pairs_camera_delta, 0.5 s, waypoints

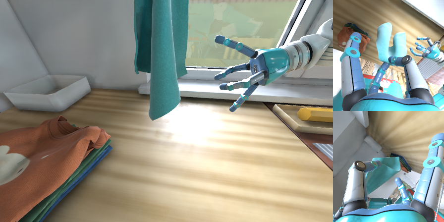R 142 -77 307, -90 28 34, -13 56 -82, 49, tips 0 -31 123, 96 0 109, 0 31 123, -96 0 108. L -15 -250 167, 0 82 57, 46 -51 73, 1, tips 0 9 121, 75 0 122, 0 -6 119, -75 0 122. Base. Head 0 35. Camera 266, 0 -82 -58

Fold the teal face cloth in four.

R: thumb thumb_x=+0 thumb_y=+0 thumb_z=+0 index index_x=+0 index_y=+0 index_z=+0 middle middle_x=+0 middle_y=-1 middle_z=+0 ring ring_x=+0 ring_y=+0 ring_z=+0 | L: position x=+0 y=+0 z=+0 grip=-1 thumb thumb_x=+0 thumb_y=-11 thumb_z=-8 index index_x=+0 index_y=+0 index_z=+0 middle middle_x=+0 middle_y=+16 middle_z=-10 ring ring_x=+0 ring_y=+0 ring_z=+0 | base forward=+0 left=+0 turn_left=+0.0 | head pan=+0.0 tilt=+0.1
